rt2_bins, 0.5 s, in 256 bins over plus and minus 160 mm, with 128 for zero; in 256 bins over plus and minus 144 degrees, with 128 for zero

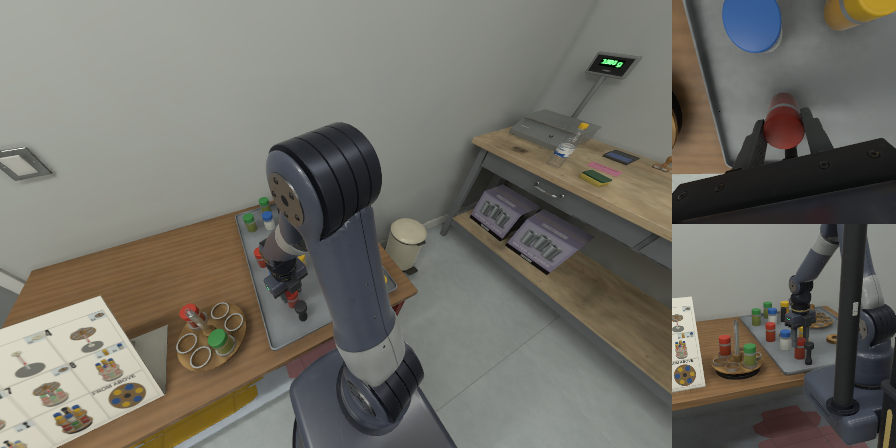R 371 91 66, 0 -1 -100, 28 -96 1, 41. Base. Camera 13 118 708, 63 -31 -71, -45 -89 0

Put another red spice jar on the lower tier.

0 128 148 158 128 128 120 182 128 128 128
